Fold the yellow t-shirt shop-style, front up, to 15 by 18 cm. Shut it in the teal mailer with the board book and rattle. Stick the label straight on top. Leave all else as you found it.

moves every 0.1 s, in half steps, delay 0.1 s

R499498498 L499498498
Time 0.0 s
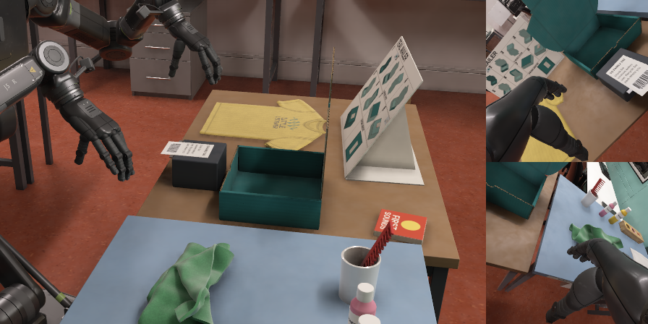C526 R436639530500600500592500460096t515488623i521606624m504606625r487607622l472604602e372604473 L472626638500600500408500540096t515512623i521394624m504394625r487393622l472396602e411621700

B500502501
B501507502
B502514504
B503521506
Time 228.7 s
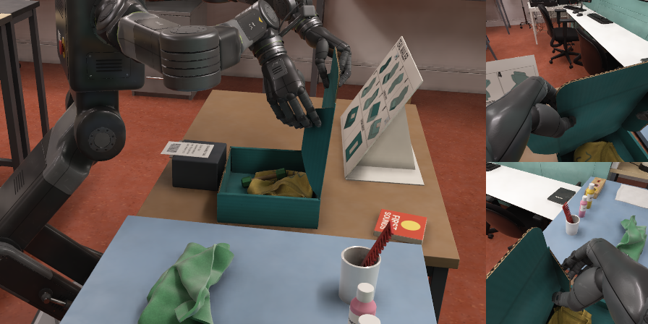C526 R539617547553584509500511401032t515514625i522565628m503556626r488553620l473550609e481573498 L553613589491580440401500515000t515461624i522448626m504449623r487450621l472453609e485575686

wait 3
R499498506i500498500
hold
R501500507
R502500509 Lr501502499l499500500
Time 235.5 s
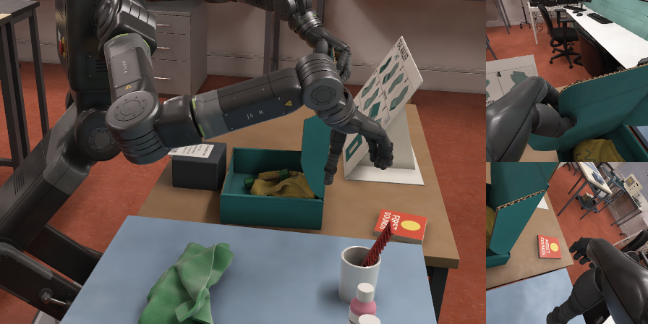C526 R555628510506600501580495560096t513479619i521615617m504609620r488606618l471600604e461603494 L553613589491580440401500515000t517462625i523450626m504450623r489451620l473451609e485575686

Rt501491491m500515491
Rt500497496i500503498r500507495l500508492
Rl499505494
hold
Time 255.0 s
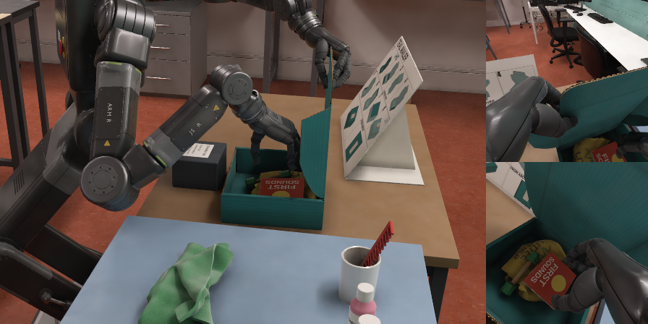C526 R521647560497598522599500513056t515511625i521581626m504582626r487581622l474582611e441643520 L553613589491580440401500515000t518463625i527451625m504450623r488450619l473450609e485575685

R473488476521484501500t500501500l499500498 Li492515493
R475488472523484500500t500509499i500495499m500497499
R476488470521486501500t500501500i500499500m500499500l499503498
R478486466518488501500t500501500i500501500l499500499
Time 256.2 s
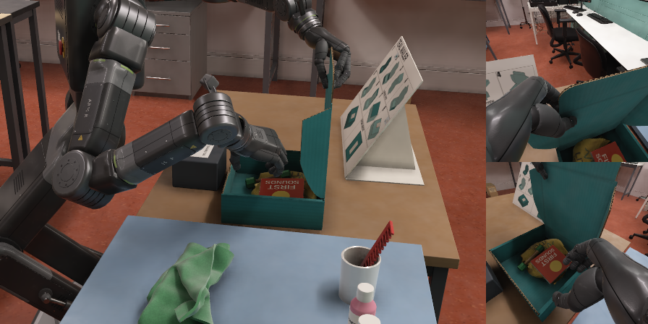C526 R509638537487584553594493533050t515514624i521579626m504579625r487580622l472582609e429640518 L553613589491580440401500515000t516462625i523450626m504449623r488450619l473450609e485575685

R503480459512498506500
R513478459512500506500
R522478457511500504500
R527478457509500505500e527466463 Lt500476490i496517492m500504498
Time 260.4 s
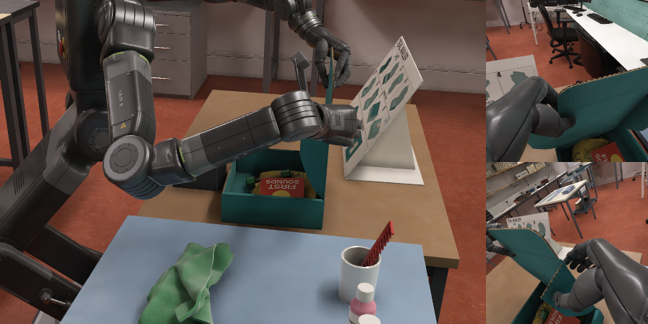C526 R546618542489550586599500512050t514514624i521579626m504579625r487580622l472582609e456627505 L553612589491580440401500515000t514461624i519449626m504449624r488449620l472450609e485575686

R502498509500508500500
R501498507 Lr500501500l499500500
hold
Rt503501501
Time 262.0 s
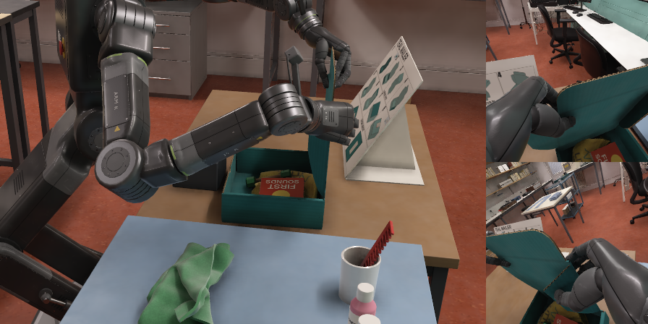C526 R547618546501550587600500498034t514519624i521567625m504570625r487566622l472568609e452630507 L553612589491580440401500515000t514461624i519449626m504449624r487449620l471450609e485575686

R501498507t502506500i500497500m500497500r500497500l500497500
R501498507500504500500t502506500i500497500r500497500l500497500
Ri500497499m500497499r500497500l500497500
Rt502506499i500497499m500497499r500497500l500497500
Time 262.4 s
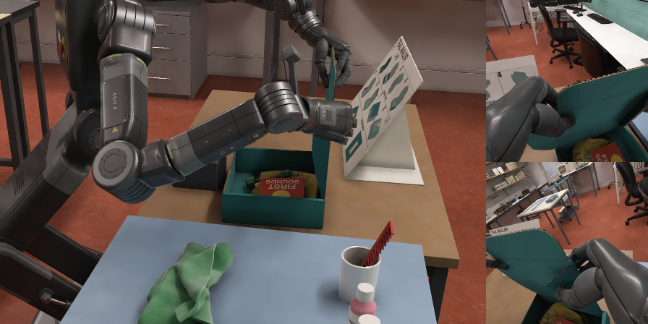C526 R547618547505550587600500494025t514524624i521562625m504566625r487561622l473563609e451630507 L553612589491580440401500515000t514461624i519449626m504449624r488449620l472450609e485575686

Ri500497499m500497499r500497500l500497500
Rt501506499m500497500
Rt501507499i499496500r500498499
Rt501508499i499496500m500498500r500497499l500499500 Li501516493l499501500
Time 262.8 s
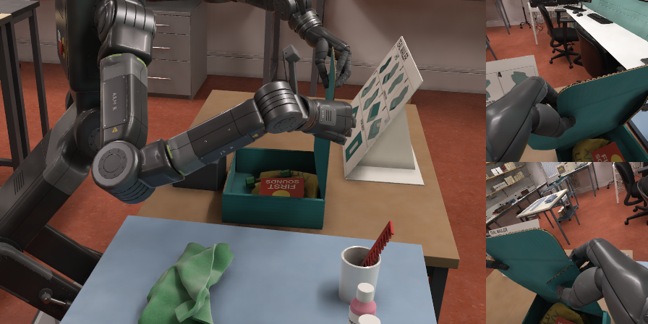C526 R547618547505550587600500494020t514526624i521560624m504562624r487559622l473560609e451630507 L553612589491580440401500515000t514461624i519449626m504449624r488449620l472451609e485575686

Rt502509498i499494499m500497500l500499500
Rt502511497i500493498m500496499l500498500
Rt502512497i500492498r501497499l500497500
Rm500497499
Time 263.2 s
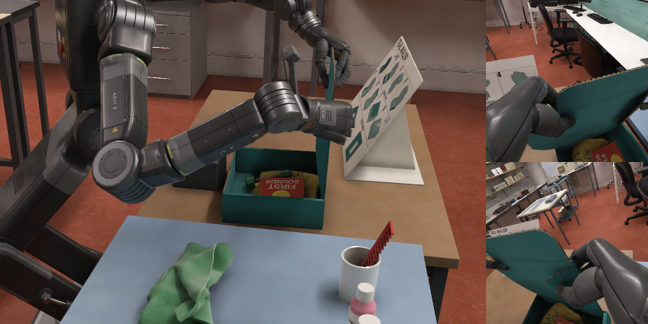C526 R547618547505550587600500494015t515529623i520558625m504559624r487558622l473558609e451630507 L553612589491580440401500515000t514461624i518449626m504449624r488449620l471451609e485575685

Rt501509498i500493498r501497499l500498500
Rt500508498i500493498m500497500l500498500
Rt500506499
Rt499504499i500495499
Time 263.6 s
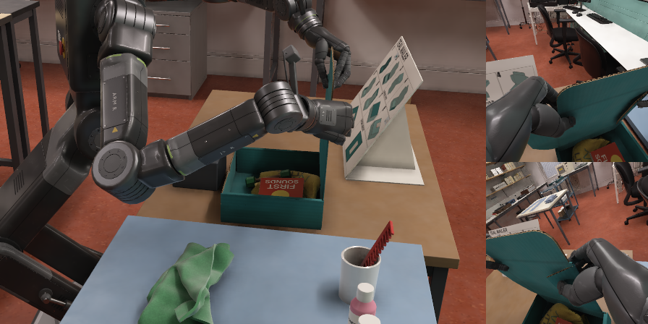C526 R547618547505550587600500494007t515533623i521555624m504556624r488556621l472555609e451630507 L553612589491580440401500515000t514462625i518449626m504449624r488449620l471451609e485575685

Rt499502500i500497500r500501500l500499500
Rt499500500i500499500m500501500 Lt503479491l499501500
Rt499499501m500501501 Lt501490497i501507497m500502499l499500500
Rt499500500r500501501 Lt500501500i500499500m500499500r500499500l500499500
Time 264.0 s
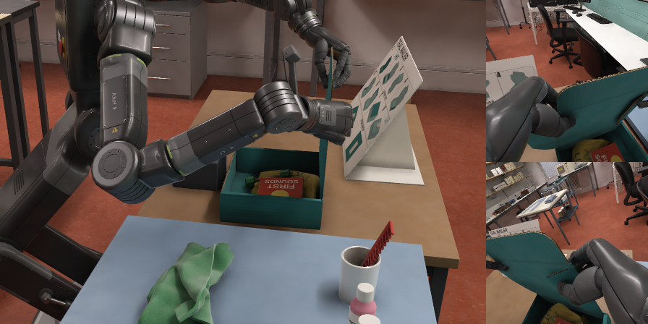C526 R547618547505550587600500494008t515532624i521555625m504556624r488556621l472554609e451630507 L553612589491580440401500515000t514462625i518449625m504449624r488449620l471451609e485575685

Rt499500500r500501501 Lt500501500
Ri500499500 Lt500501500i499498500m500498500r500498500l499498500
Rt500501500 Lt500502500i499498500m500498500r500497500l500497500
Rt500501500m500501500 Lt500503500i499496500m500496500r500495500l500496500
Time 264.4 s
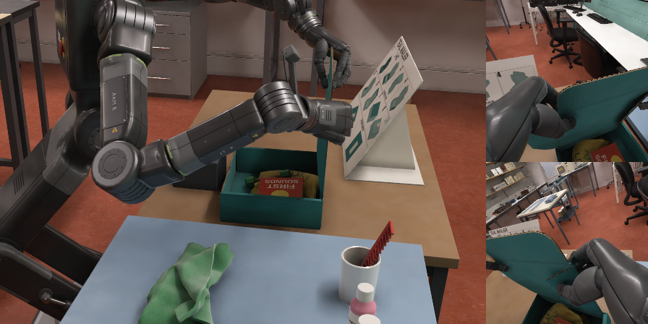C526 R547618547505550587600500494012t514529624i521556625m504557625r488557622l472554609e451630507 L553613589491580440401500515002t514464625i518447626m504447624r488448620l471450609e485575685

Ri500499500 Lt500509499i500487500m500490501r500490501l500488500
Lt501510499i502485500m500487501r500490501l500485500
Lt501507500i502489500m500490501r500490501l501487500
Rt501501499 Li503496500l501492500
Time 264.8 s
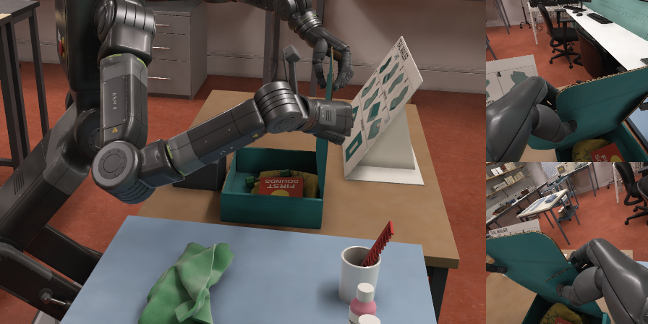C526 R547618547505550587600500494014t514528625i521557626m504558625r488557622l472554609e451630507 L553613589491580440401500515018t514471624i517437626m504438624r487439621l471439610e485575685

Ll501496500
hold
Rt500502500 Li501500500r500499500
hold
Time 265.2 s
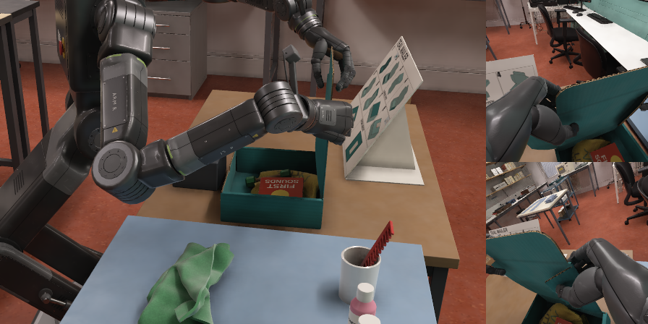C526 R547618547505550587600500494015t514527624i521557626m504558625r488557622l472554609e451630507 L553613589491580440401500515026t515474625i520433626m504433625r487433621l472430610e485575685

hold
L499498508
L500498516501498502500
L500498523
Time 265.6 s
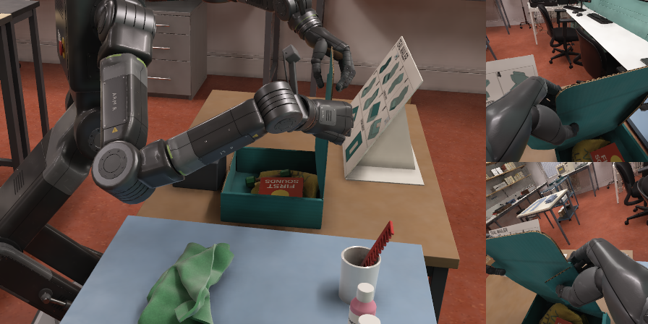C526 R547618547505550587600500494015t514527625i521557626m504558625r488557622l472554609e451630507 L553613589491580440401500515026t515474625i521433626m504433625r487432621l472430610e485575686

L499498527501498502500
L499498531501496502500
L501498533
L501498533501496502500
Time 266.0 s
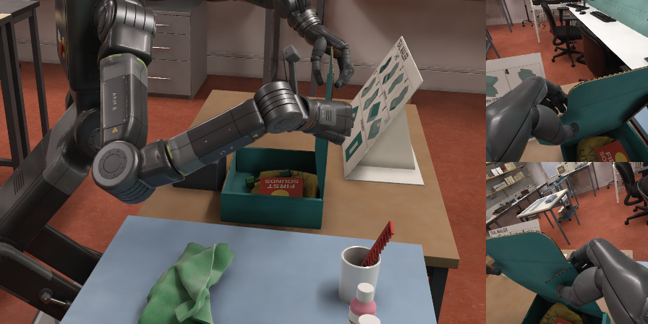C526 R547618547505550587600500494015t514527625i521557626m504558625r488557622l472554609e451630507 L553613594491580441401499513026t515474625i521433626m504433625r487432621l472430610e485575690

L499500531503496503500
L497502531503496503500
L497508531503494503500e495492517
L498512530503494503500
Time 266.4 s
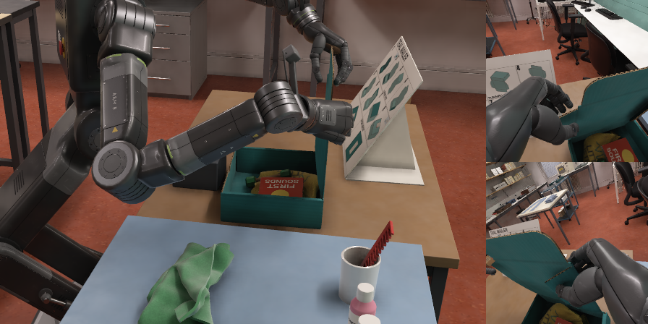C526 R547618547505550587600500494015t514527625i521557626m504558625r488557622l472554609e451630507 L553613600492581442401497510026t515474625i521433626m504433625r487432621l472430610e484575694

L497512525503494503500
L498512522
L497508515501496502500
L499504508
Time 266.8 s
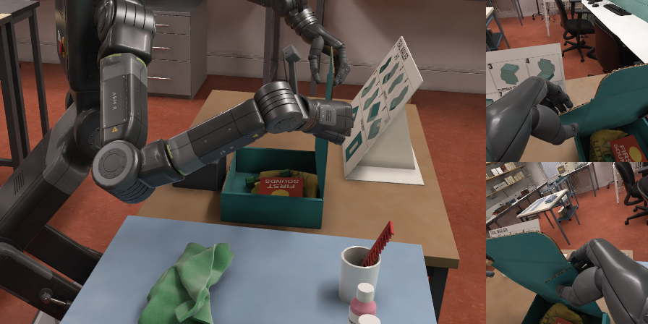C526 R547618547505550587600500494015t514527625i521557626m504558625r488557622l472554609e451630507 L553616606493582443400495506026t515474625i521433626m504433625r487432621l472430610e483574698

hold
hold
hold
Rt501502500 L500498503500502500500t500494500i500506500m500504501r500505500l500506500
L501498504499504498500
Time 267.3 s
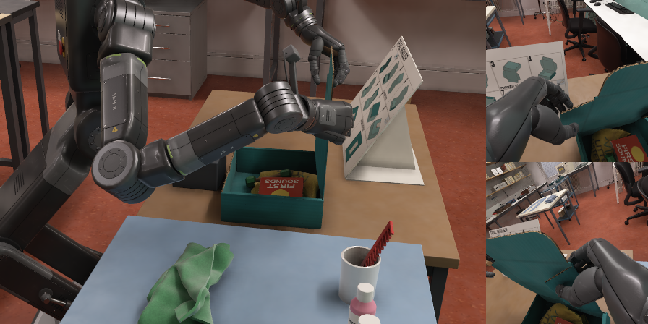C526 R547618547505550587600500494015t514527625i521557626m504558625r488557622l472554609e451630507 L553616607493582443400495505026t515474625i521433626m504433625r487432621l472430610e483574698

L501498504t500494500i500506500m500505500r500505500l500506500
Lt500494500i500506500m500506500r500505500l500506500
Lt500495500i500506500m500506500r500505500l500506500
Lt500495500i500506500m500505500r500505500l500506500
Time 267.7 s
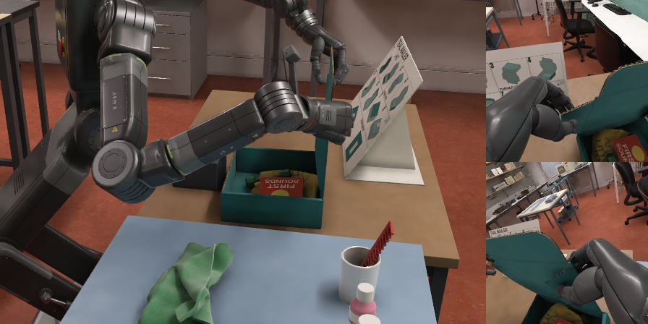C526 R547618547505550587600500494015t515527625i521557626m504558625r488557622l472554609e451630507 L554616607492582443400495506013t515467625i521439626m504439625r487438621l472437610e483575698

Lt500494500i500507500m500506500r500505500l500506500
Lt500494500i500506500m500506500r500505500l500506500
Lt500494499i500502499m500506499r500505500
Rt500503499 Lt500494498i499505498m501502499r500508500l501505499
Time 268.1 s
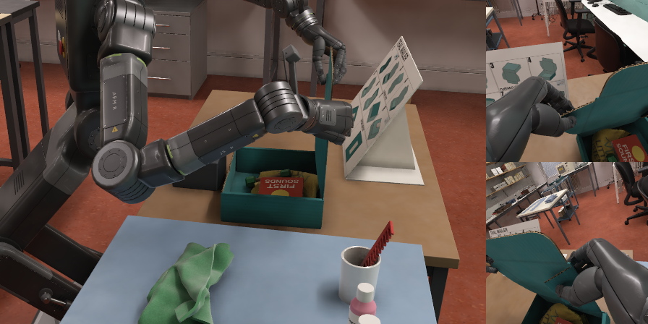C526 R547618547505550587600500494016t515527625i521557626m504558625r488557622l472554609e451630507 L554616607492582443400495506001t515461625i521446627m504445626r487444622l472445610e483575698

Lt501486494i499509496m501503497
Lt502477490i499512495m501505497
Lt503476489i499511495m500505497l500501500
Lt503475489i499512495m500506498r501503498l500501500
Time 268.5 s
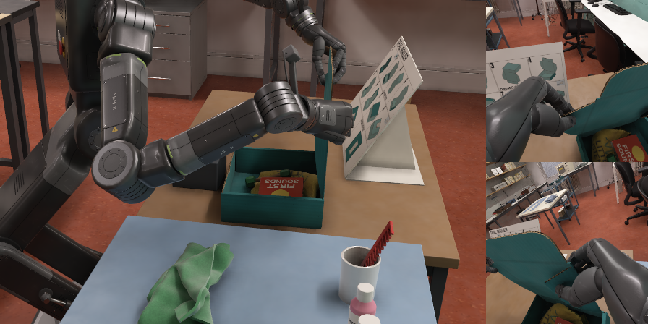C526 R547618547505550587600500494016t515527624i521556626m504558625r488557622l472554609e451630507 L554616607492582443400495506000t515461625i521449626m504447625r487451622l473450609e483575698

Lm500505498r501504498
Lt503476490
Lr501503499
L497498500
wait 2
L496498501500496500500
L493498501500490500500
